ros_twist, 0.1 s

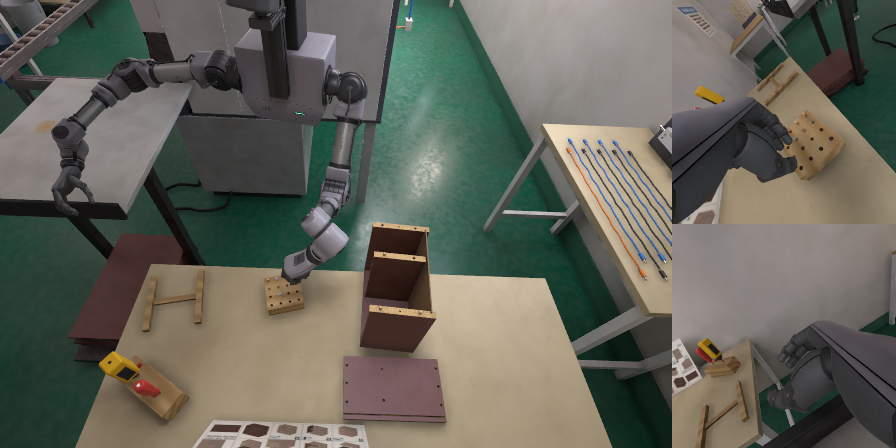R 501 -577 986, 41 77 -50, 88 -47 0, 42, tips 15 18 125, 23 76 126, 5 76 125, -13 76 122, -34 76 109. L 558 171 910, 5 4 -100, -25 97 3, 19, tips 15 -30 124, 22 -64 126, 5 -64 126, -11 -40 66, -27 -38 59. Base. Camera 1047 360 1855, -60 -10 -79, -20 98 3

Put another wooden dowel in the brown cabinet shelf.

right_twist: {linear: {x: 0.000, y: 0.000, z: 0.000}, angular: {x: 0.00, y: 0.00, z: 0.00}}
right_gripper: {position: 0.042}
right_thumb: {thumb_x: 0.000, thumb_y: 0.000, thumb_z: 0.000}
right_index: {index_x: 0.000, index_y: 0.000, index_z: 0.000}
right_middle: {middle_x: 0.000, middle_y: 0.000, middle_z: 0.000}
right_ring: {ring_x: 0.000, ring_y: 0.000, ring_z: 0.000}
right_little: {little_x: 0.000, little_y: 0.000, little_z: 0.000}
left_twist: {linear: {x: 0.025, y: -0.179, z: -0.104}, angular: {x: -0.06, y: 0.07, z: -0.55}}
left_gripper: {position: 0.019}
left_thumb: {thumb_x: 0.000, thumb_y: 0.000, thumb_z: 0.000}
left_index: {index_x: 0.000, index_y: 0.000, index_z: 0.000}
left_middle: {middle_x: 0.000, middle_y: 0.000, middle_z: 0.000}
left_ring: {ring_x: 0.000, ring_y: 0.000, ring_z: 0.000}
left_little: {little_x: 0.000, little_y: 0.000, little_z: 0.000}
cmd_vel: {linear: {x: 0.000, y: 0.000}, angular: {z: 0.00}}
